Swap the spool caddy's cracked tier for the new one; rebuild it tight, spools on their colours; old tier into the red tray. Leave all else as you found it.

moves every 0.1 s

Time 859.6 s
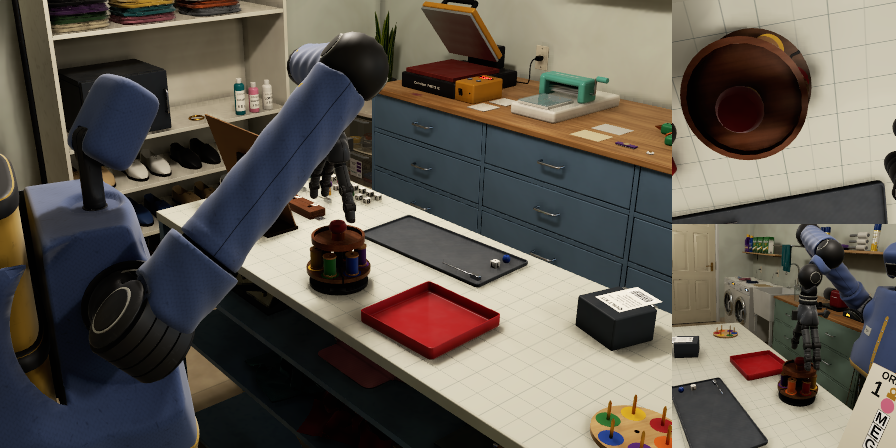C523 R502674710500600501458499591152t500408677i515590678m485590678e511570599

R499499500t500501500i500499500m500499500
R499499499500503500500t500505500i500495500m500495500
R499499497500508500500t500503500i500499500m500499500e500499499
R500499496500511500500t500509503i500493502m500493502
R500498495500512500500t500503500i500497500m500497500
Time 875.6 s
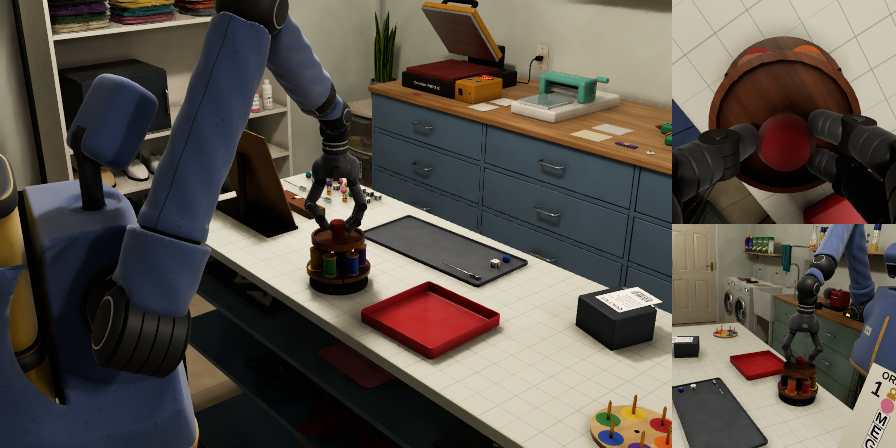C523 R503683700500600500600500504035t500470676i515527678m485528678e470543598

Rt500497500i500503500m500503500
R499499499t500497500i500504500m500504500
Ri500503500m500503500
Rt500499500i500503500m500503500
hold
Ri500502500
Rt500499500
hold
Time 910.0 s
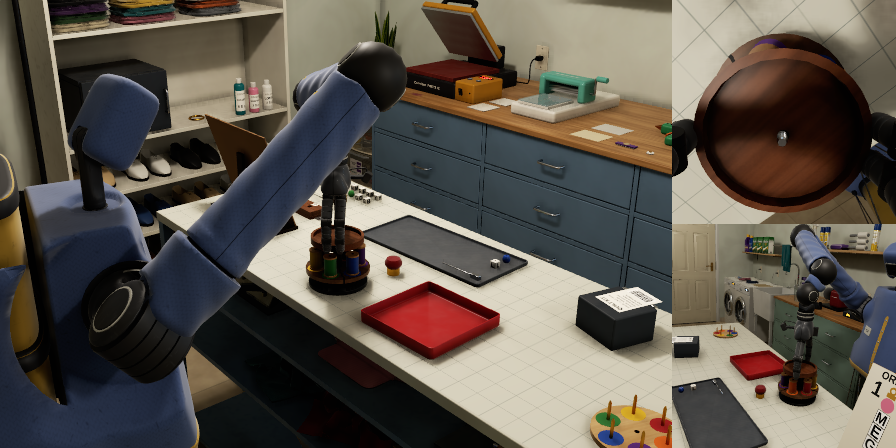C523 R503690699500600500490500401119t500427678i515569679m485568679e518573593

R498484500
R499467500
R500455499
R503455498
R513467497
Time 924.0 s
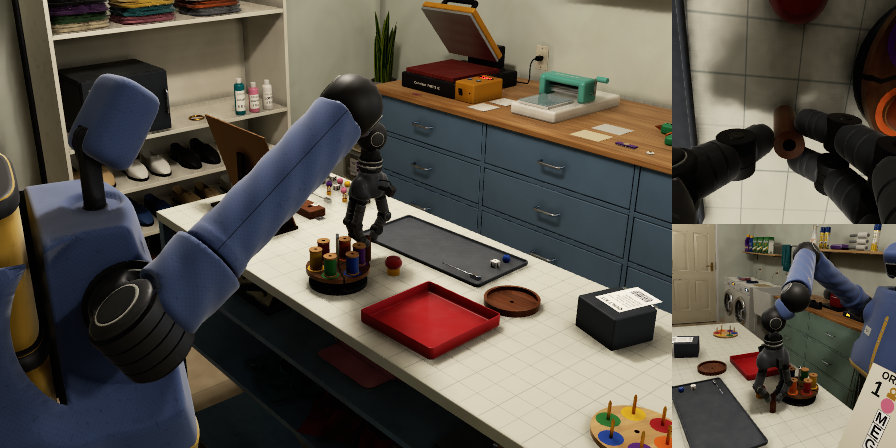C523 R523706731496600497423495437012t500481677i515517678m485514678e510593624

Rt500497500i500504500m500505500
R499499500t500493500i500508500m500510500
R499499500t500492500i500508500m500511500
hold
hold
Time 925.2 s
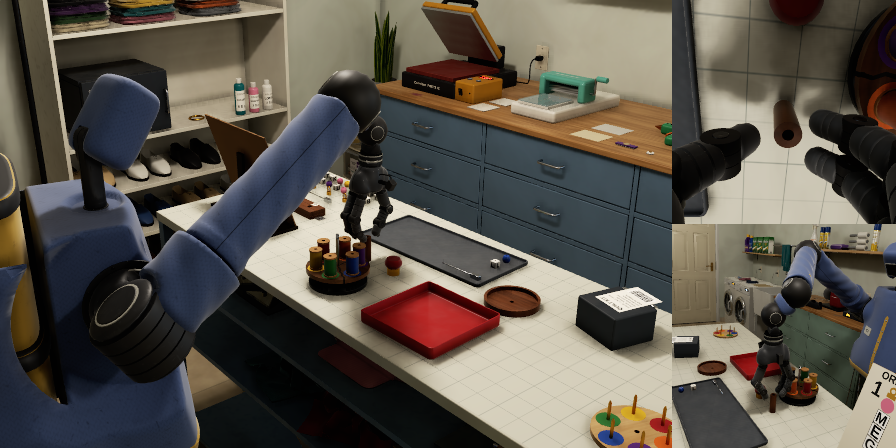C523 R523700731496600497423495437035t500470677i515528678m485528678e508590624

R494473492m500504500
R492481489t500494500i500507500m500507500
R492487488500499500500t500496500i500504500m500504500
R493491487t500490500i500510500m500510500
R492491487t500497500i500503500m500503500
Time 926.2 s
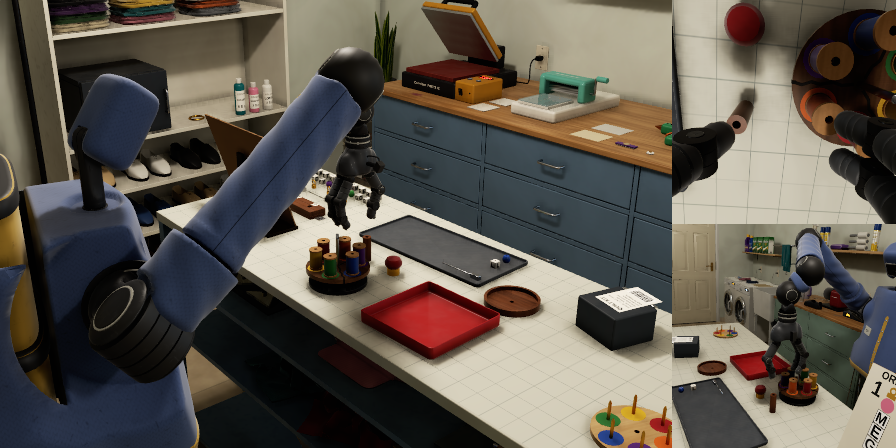C523 R515686719498600498423497436073t500451677i515547679m485547678e510578611

R491491488t500497500i500504500m500504500
R491490488t500489500i500511500m500511500
R491490488500500500500t500496500i500504500m500504500
R492490488t500489500i500511500m500511500
R492490488t500496500i500505500m500505500
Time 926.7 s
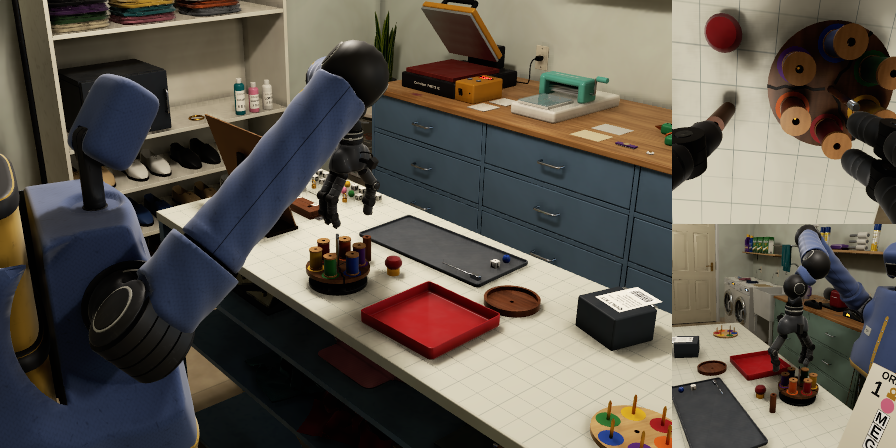C523 R511682712498600498424498435093t500441677i515557679m485557678e511574604

R491491488500499500500t500489500i500511500m500511500
R491491488t500497499i500504499m500504499
R492490488500500500500t500490499i500510499m500510499
R491491488500500500500t500498500i500502500m500502500
R491493488t500490500i500510500m500509500
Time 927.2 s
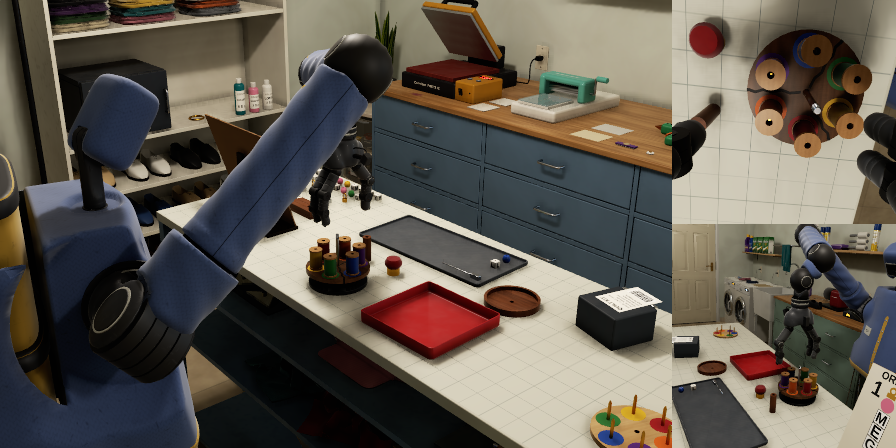C523 R507677706499600499424498435116t500430677i515569678m485569678e512570597

R492495488500500500500t500498500i500501500m500501500
R491501488t500492500i500508500m500508500
R491507489500499499500t500498500i500502500m500502500
R494515492t500490500i500510500m500510500
R496520495500500500500t500485500i500512500m500514500
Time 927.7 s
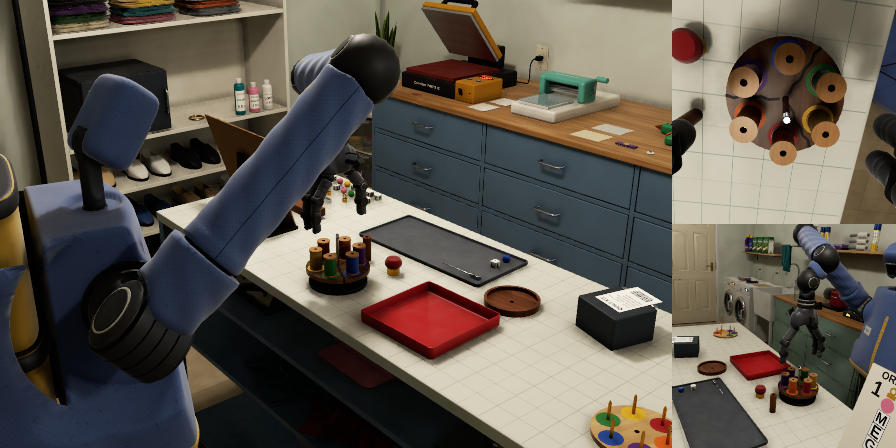C523 R503680700500600499425499434133t500421677i515577679m485577678e516570592

R498515499i500512500m500514500
Ri500508500
hold
Ri500501500
hold
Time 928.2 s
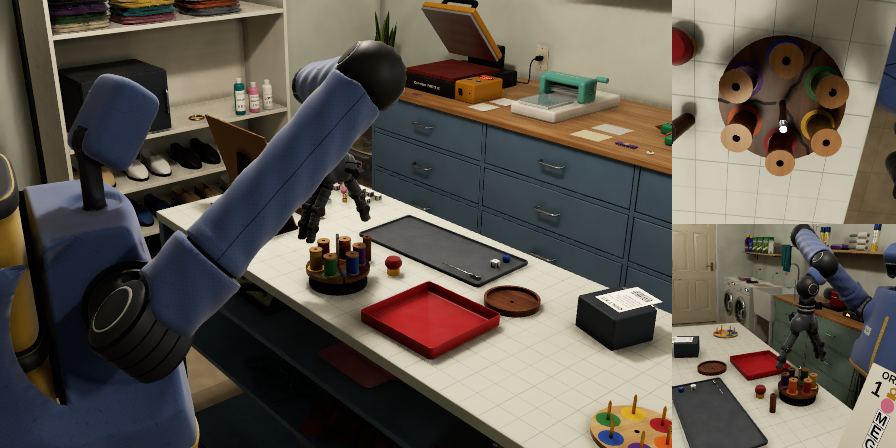C523 R503684700499600499425499434152t500408677i515590679m485591678e518572592

hold
R499500501
hold
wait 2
R499512500
R499525501e508513506
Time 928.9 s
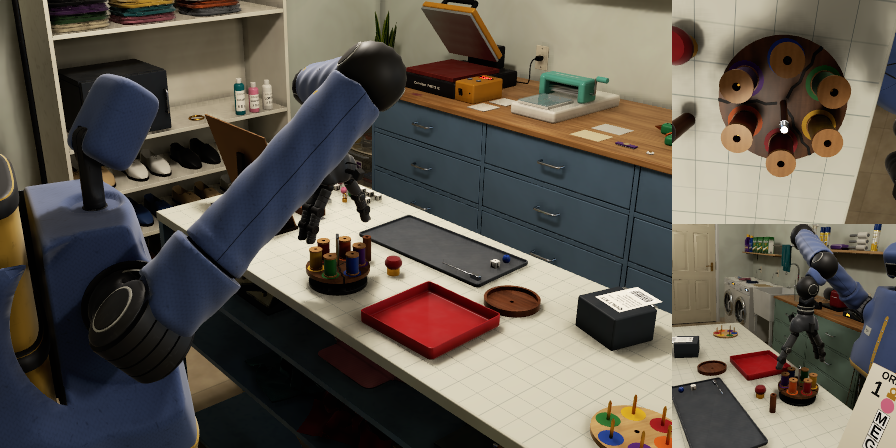C523 R503686700499600499425499434152t500408677i515590678m485591678e518573593

R499534501e511518508
R499536501e513520508
R499537500e513522508
R499535499e512521508
R499530500
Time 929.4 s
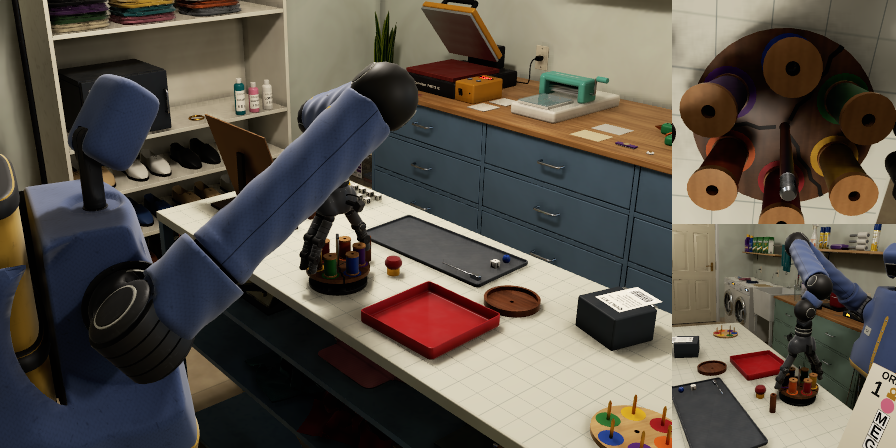C523 R503705700499600499425499434152t500408677i515590678m485591678e524583598

R499524500
R499514500
R498504500
hold
Rt500504500
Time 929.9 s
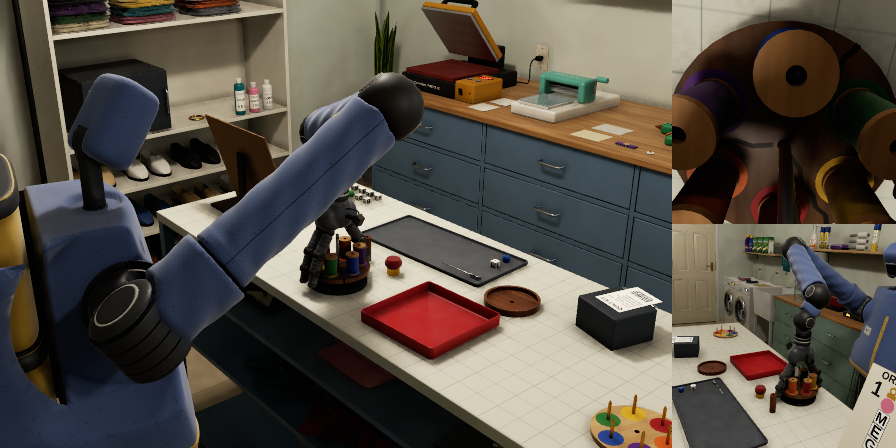C523 R503712700499600499425499434152t500408677i515591678m485591678e526587599

Rt500504501i500497501m500497501
Rt500509503i500492502m500492503
Rt500515506i500486504m500485505
R499499500t500520506i500485504m500484505
Rt500520506i500488504
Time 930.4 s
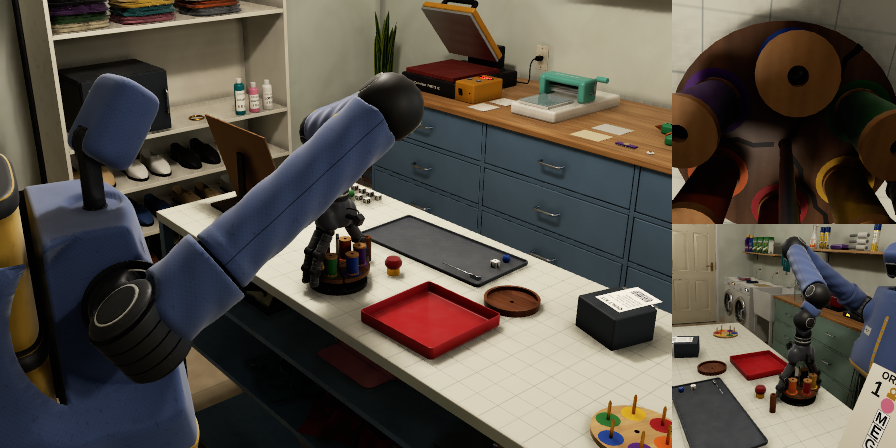C523 R503712700499600499425499434150t500412678i515585680m485584680e526587599

Rt500521505i500488503
Ri500487504
Rm500488503
hold
hold
R499485500
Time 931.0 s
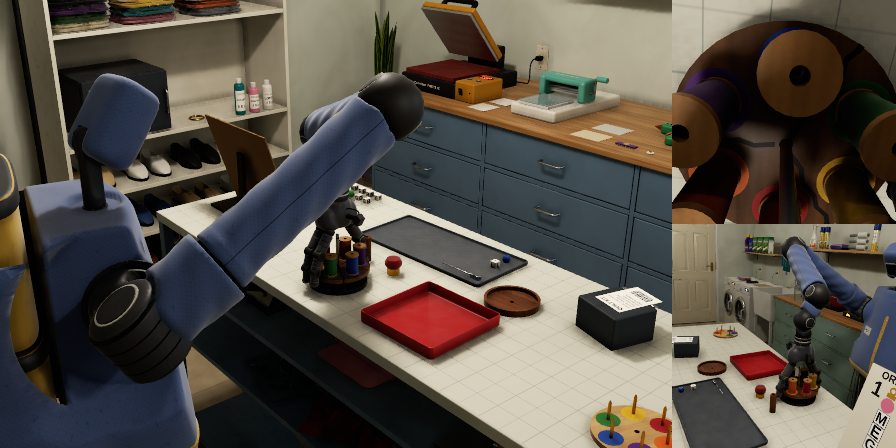C523 R503712700499600499425499434148t500414678i515585680m485584680e526587599

R499469500
R499454500e488476490
R499448500e484473489
R499445500e483472489
R499446500e482474490
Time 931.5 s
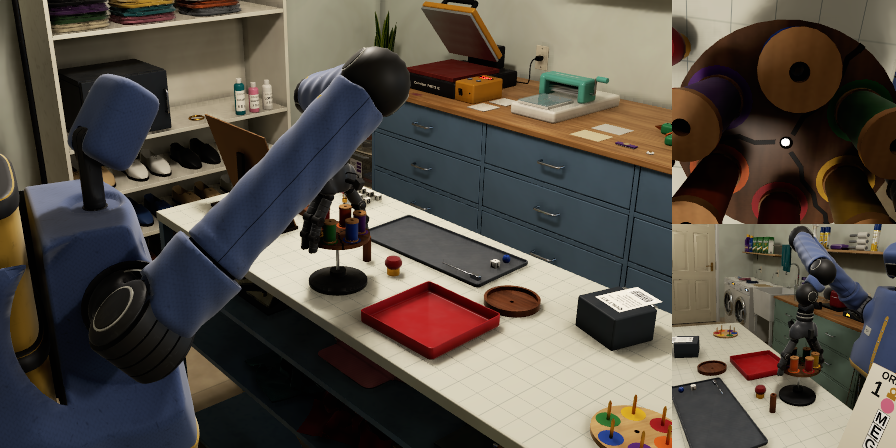C523 R503687700499600500425499434148t500414678i515585680m485584680e519575594

R501448498500501500500e483476490
R503454495500502500500e486479489
R510467489500505500500
R517482482499509500500i500485504
R527499471499513500500e515502474
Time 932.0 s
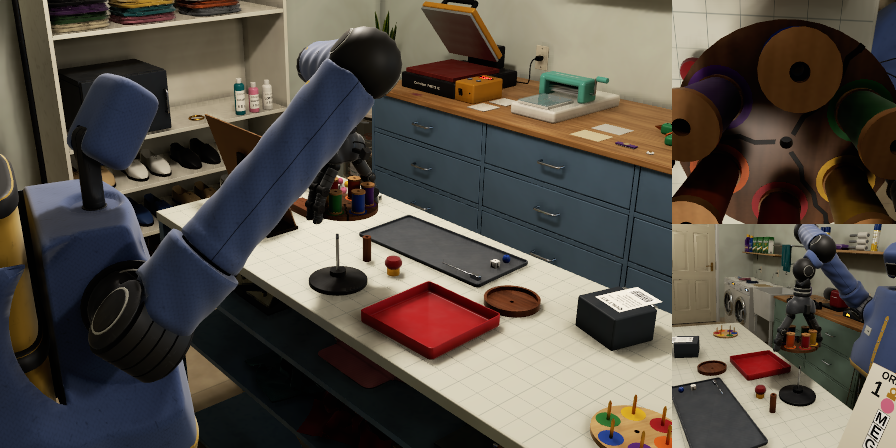C523 R509670694499600500418499442148t500414678i515585680m485584680e515566585

R534510463500516500500e515499466
R538515458500518500500e518501461
R539515456500519500500e522508461
R540516456499519500500e525514461
R540517457499519499500e525516462
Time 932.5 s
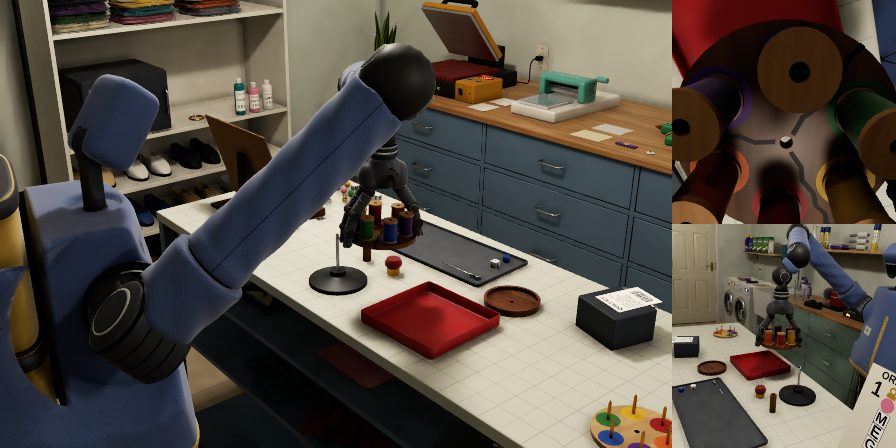C523 R531679671498600500404499473148t500414678i515585680m485584680e526568564

R539517457499519499500e523516462
R539516458500519499500e520516462
R536520460499518500500e519518466
R532526464499516500500e519520472
R522535476499511499500e519523482
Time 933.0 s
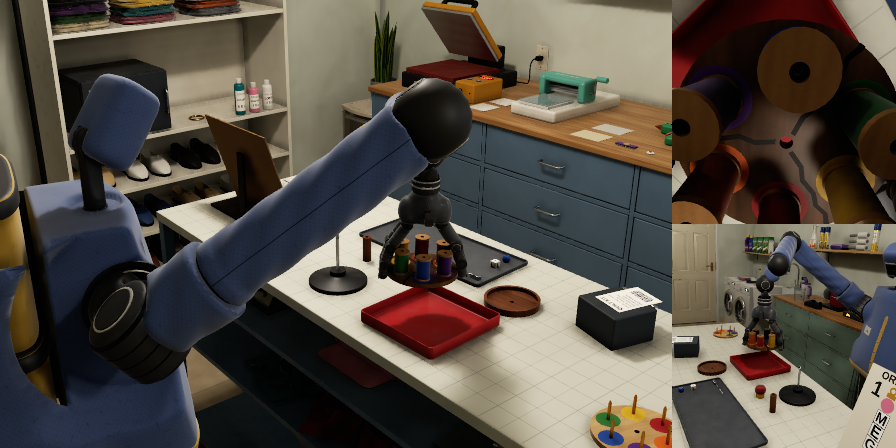C523 R551692649498600500400498506147t500414678i515585680m485584680e538578544

R512542486500506499500e518526493
R504539495e515523501
R500530499e511518503
R498515500
hold
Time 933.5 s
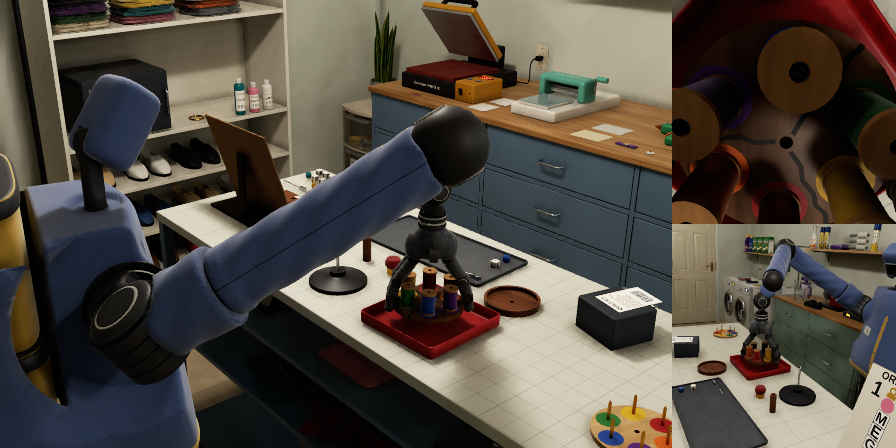C523 R553709647499600500400499509147t500414678i515585680m485584680e544587543

hold
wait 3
R499498501
hold
R498498501
hold
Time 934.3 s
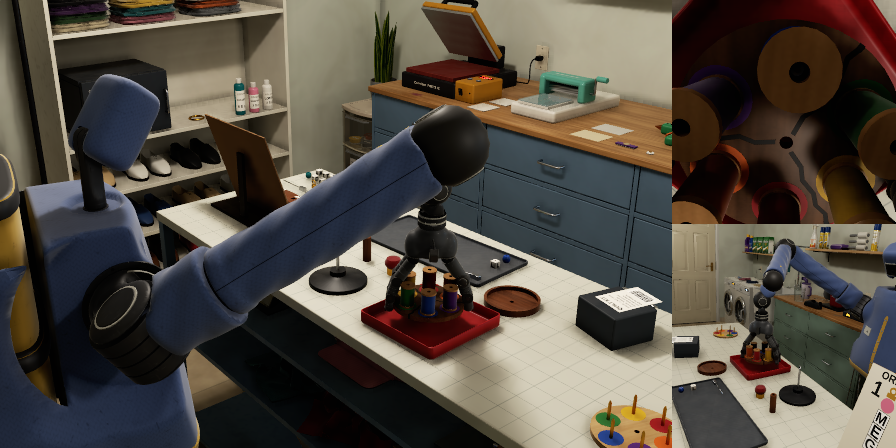C523 R553709647499600500400499509147t500414678i515585680m485584680e544587543

hold
Ri500485504m500490503
R499503501
R500513502
R501518502
R500516501
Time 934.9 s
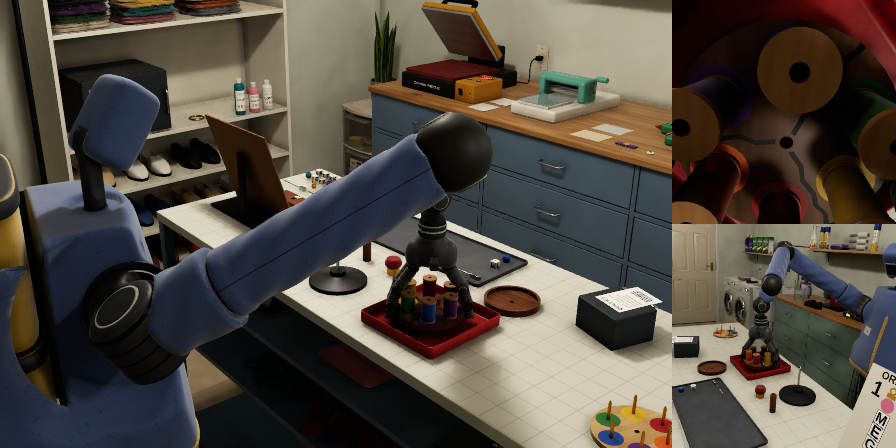C523 R553715648499600500400499509148t500414678i515585680m485584680e546591544

R499510500t500509503i500492503m500495502
Rt500499500i500500501m500500501
Rt500499500i500501500m500501500
Rt500498500
hold
R499500500m500501500
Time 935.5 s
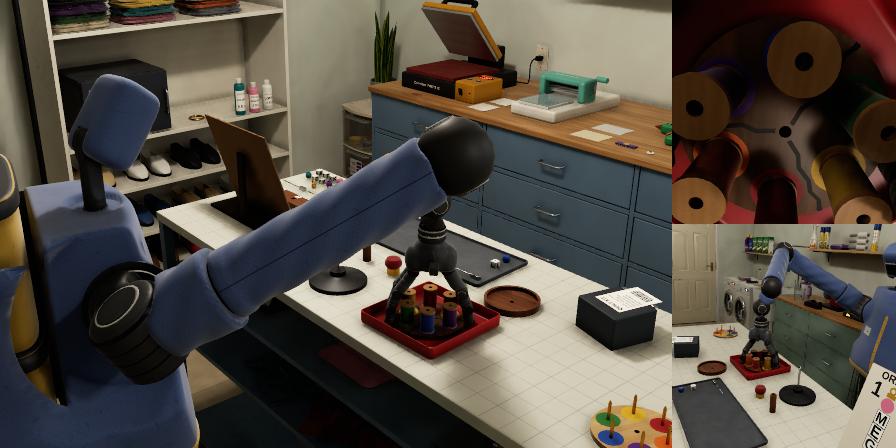C523 R553716648499600500400499509151t500413679i515586680m485585680e547592544

Rm500501500
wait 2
R499484500t500499500
R499467500e491484496
R499457500t500498499i500501499m500502499e487477496
R499458499t500498499i500503499m500503499
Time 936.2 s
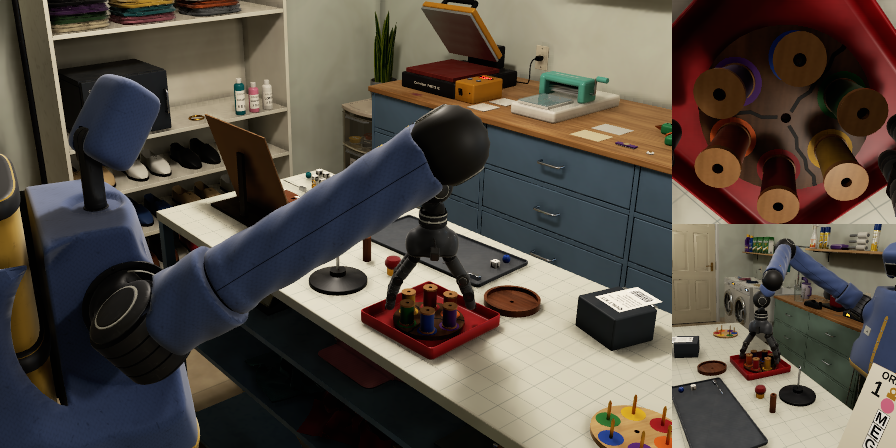C523 R553705647499600501400499509152t500411678i515586680m485586680e543586542

R506471491499501500500t500497499m500503499
R515485481499502500500t500498499i500503499m500503499
R525494468500503500500
R533497457500503500500e501503463
R537498449500504500500e499503460
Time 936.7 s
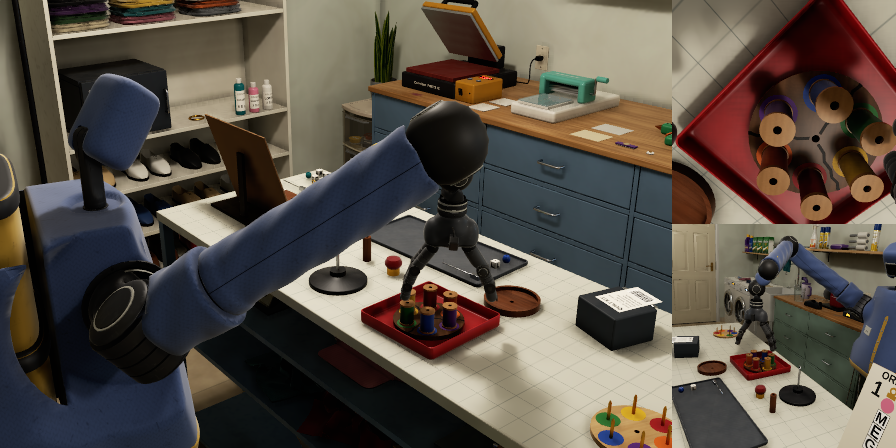C523 R564697634499600500401499512152t500409677i515590678m485590679e542583529

R538497448499504500500e499505460
R539497448499504500500e499507462
R539497448499504499500e499507464
R540497447499504499500e498506466
R539497447499504499500e497506469
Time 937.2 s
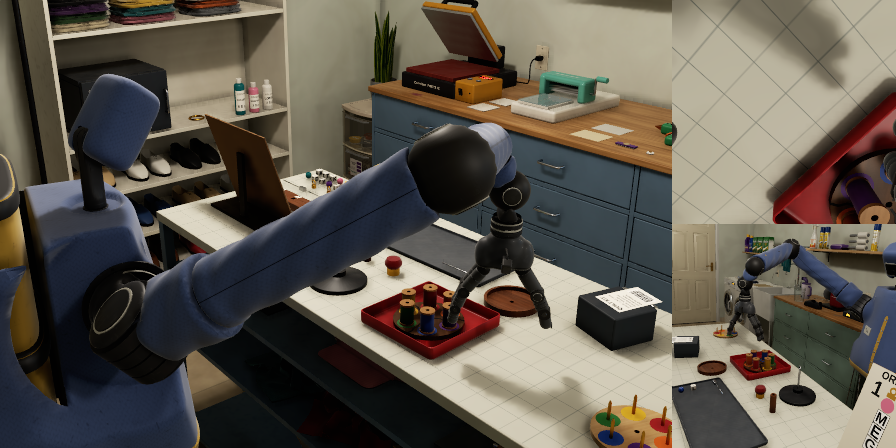C523 R586697606499600501402498520152t500409677i515590678m485590679e540586508

R539497448499504499500e497507473
R539497448499504499500e497508476
R540497448499503500500e498508479
R540497448499503499500e499508482
R540497448499504499500e499507485
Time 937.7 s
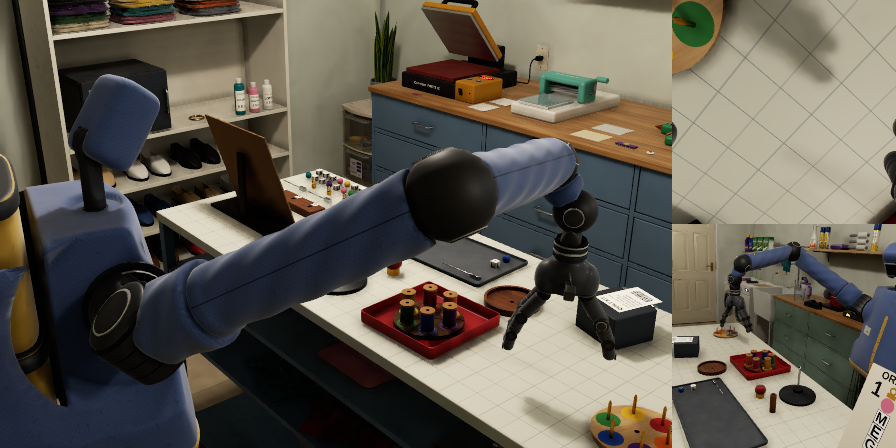C523 R608696577498600501403498526152t500409677i515590678m485590679e538589494

R539497448499504499500e500507488
R539496449499504499500e501507492
R537497452499504499500e503508496
R530497461499503499500e504507499
R521497472499502499500e504506502
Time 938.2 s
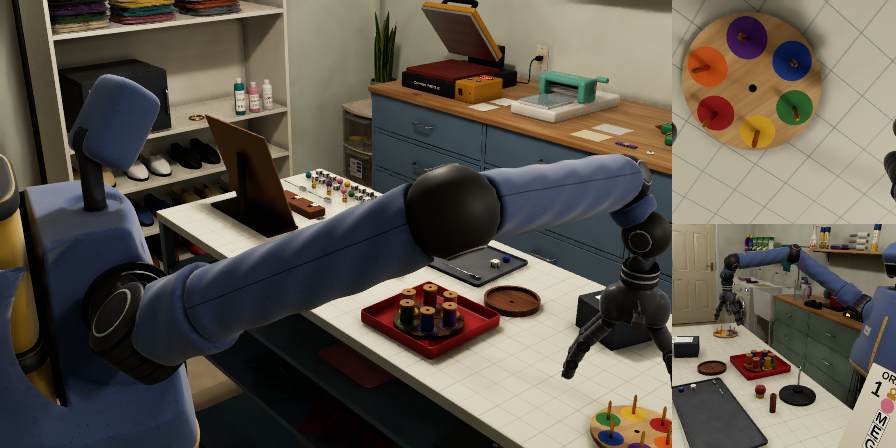C523 R628695550498600501406498533152t500409677i515590678m485590679e538592489

R510497486e503504503
hold
R499497501
hold
R500500500
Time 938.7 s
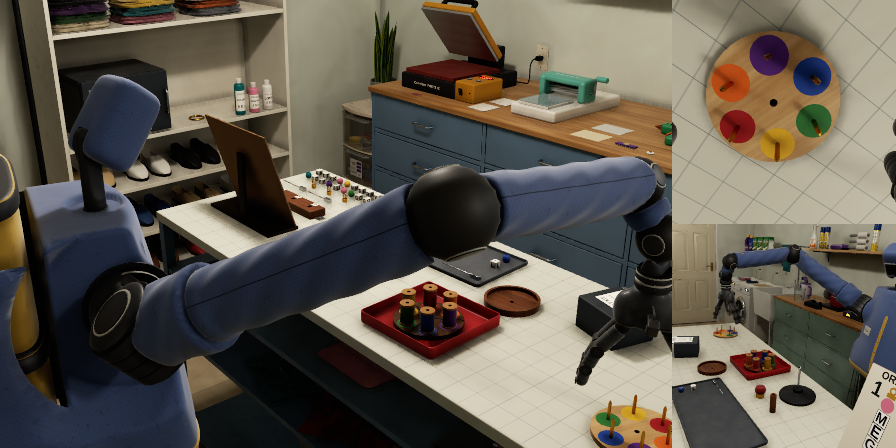C523 R631695546499600500406499533152t500409677i515590678m485590679e538592489

R504504497
R507510495500499500500
R505521497
R501532499
R499537500
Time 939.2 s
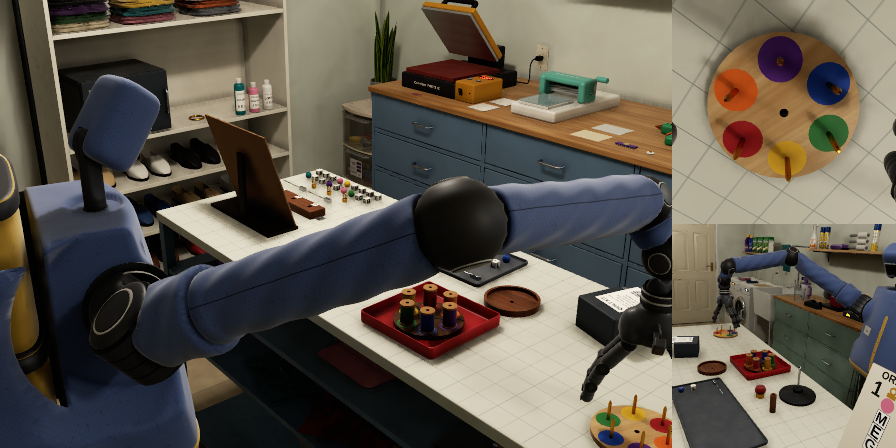C523 R634705545498600500405499533152t500409677i515590678m485590679e541598489

R498535500
R498527501e510526492
R498518501e508522494
R499509500
hold
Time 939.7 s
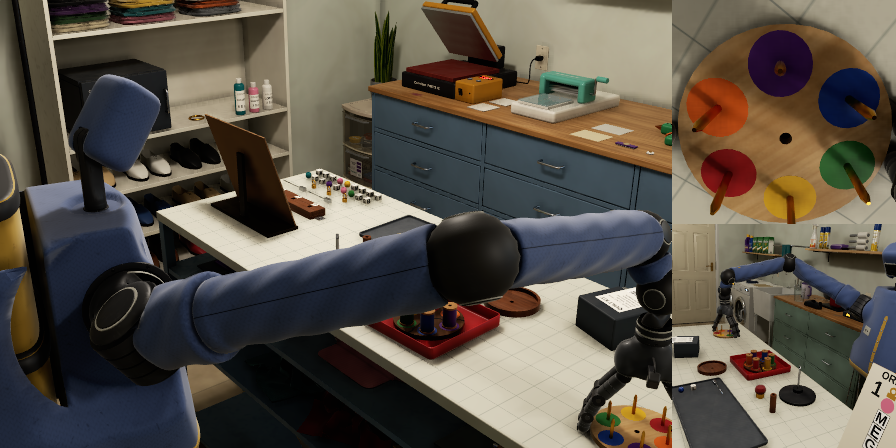C523 R634718545499600500406499533152t500408677i515590678m485590679e544606486

Rt500504500i500496500m500496500
Rt500512500i500488500m500488500
Rt500513500i500488500
Rt500506502i500499501m500500501
Rt500510505i500495504m500497503
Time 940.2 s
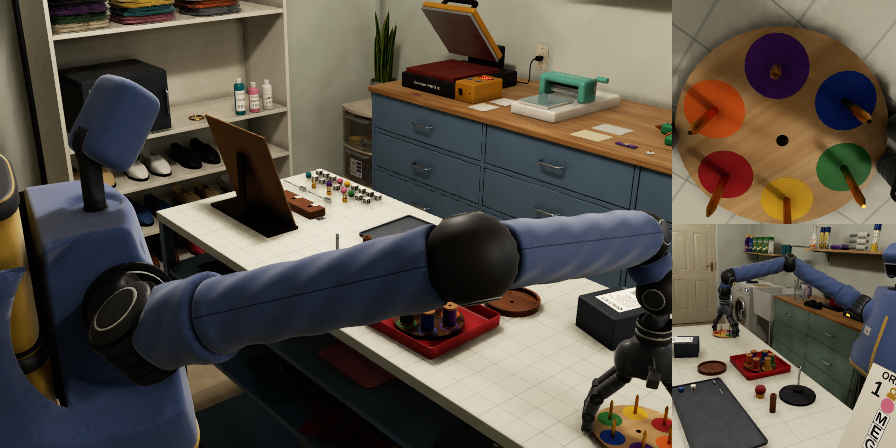C523 R634718545499600500406499533148t500413675i515584677m485583678e544607486

Rt500518508i500487506m500490505
Rt500519506i500483505m500486504
Rt500520504i500482503m500485503
Rt500520504i500483503
hold
Rt500521504i500483504
R498498500
R498486500
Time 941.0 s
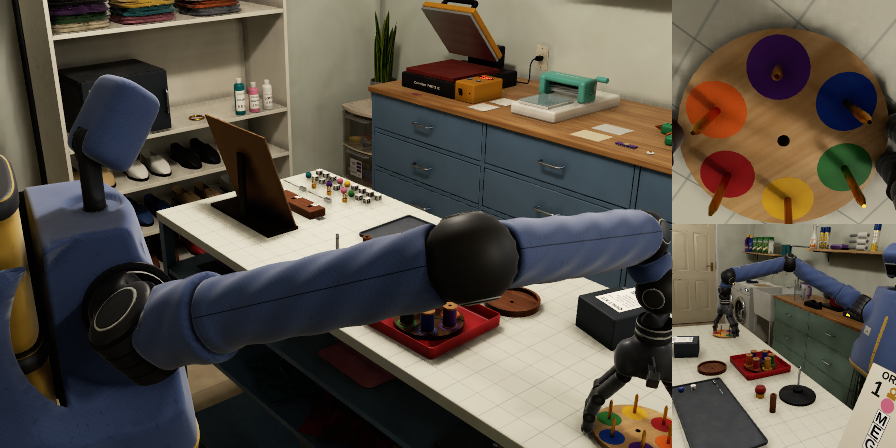C523 R634718545500600500405499533145t500415678i515583679m485582680e544606485

R498470501
R496458505
R492457509500499500500
R484468518500496500500e496485508
R475482528500494500500e497488507
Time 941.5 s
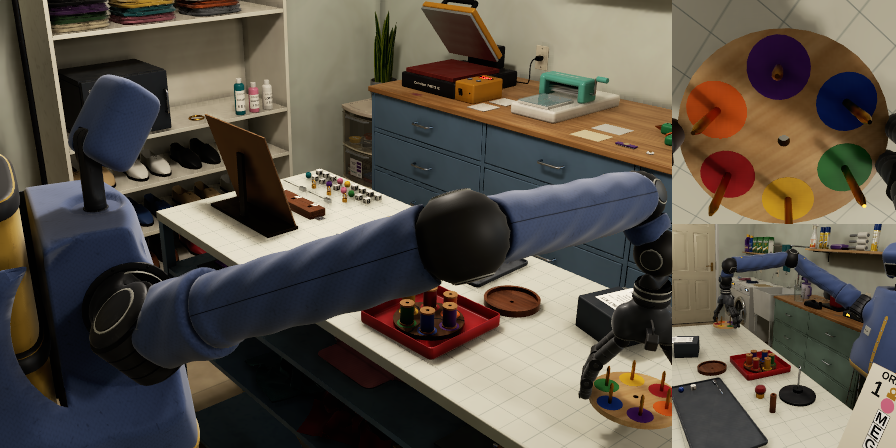C523 R631701549500600501405499530145t500415678i515583679m485582680e541598487

R466489539499493500500e498491508
R461490546499491500500e499491510
R458490550500490501500e500491512
R457491549501490501500e501492514
R457492550501490501500e501492516
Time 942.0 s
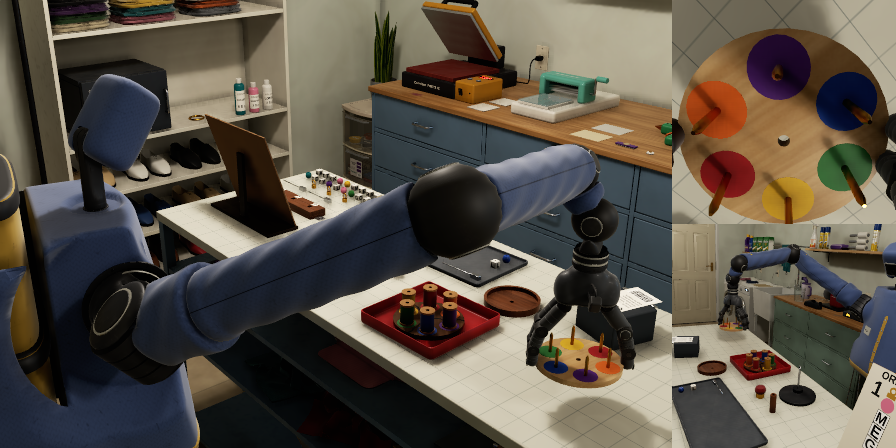C523 R611696572500600500401500514145t500415678i515583679m485582680e539592491

R458491550500491501500
R458490550500491501500
R457491550501490501500e503492523
R457492550501490500500e502491524
R457491550501490500500e502491528
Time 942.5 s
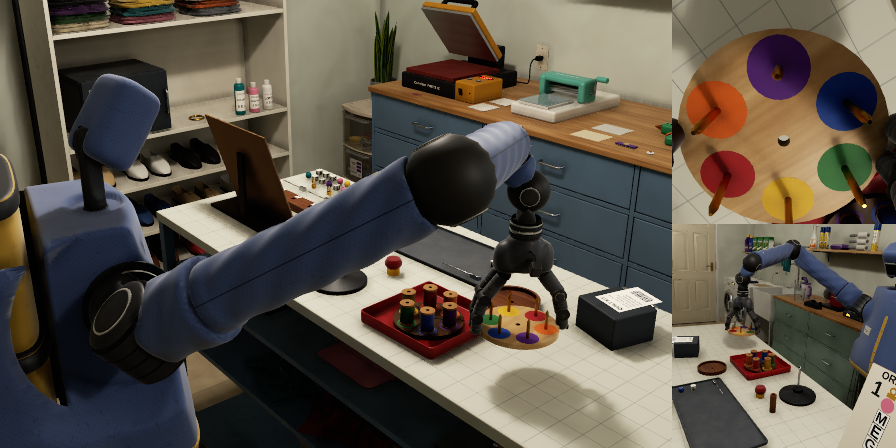C523 R588693599500600499400500497145t500415678i515583679m485582680e539585503

R457491551501490501500e502492531
R458491550501490501500e501492533
R458491550500491501500e501492535
R458491550501491501500e500493537
R457491550501490501500t500520504i500482504m500486503e499493537
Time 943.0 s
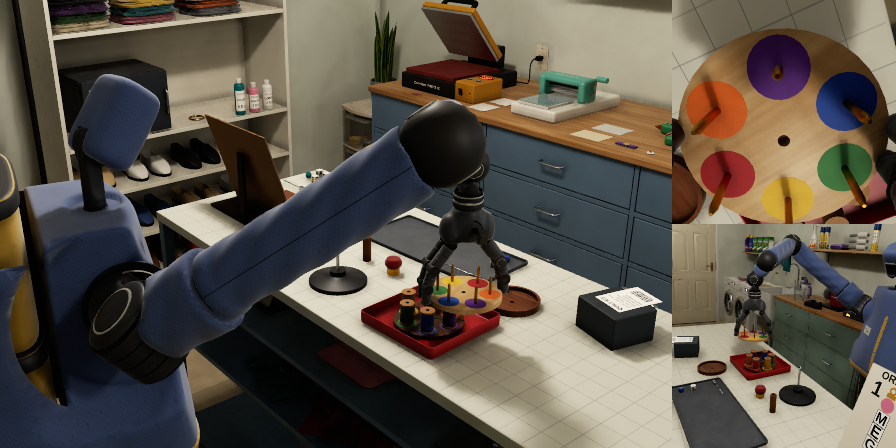C523 R566689626499600499402499479145t500415678i515583679m485582680e538579522

R458491549501490500500e498493539
R458491550500490500500e497493541
R457492550500490501500e495494543
R457492550501491501500e493494543
R458491550501491500500e491494543
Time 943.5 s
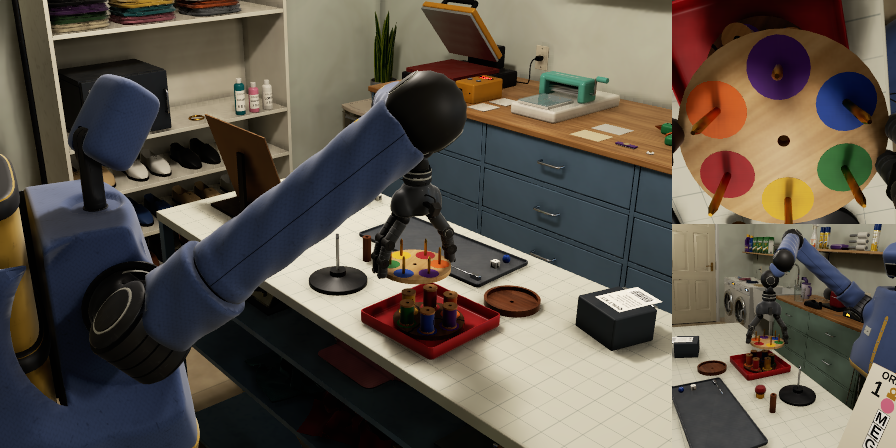C523 R543685652499600499408499461145t500415677i515583679m485582680e535574546

R458491550501490500500e490495545
R458491550500490501500e488496546
R458491549500491501500e485496547
R458491550501491500500e483497546
R457492549501490500500e481497546
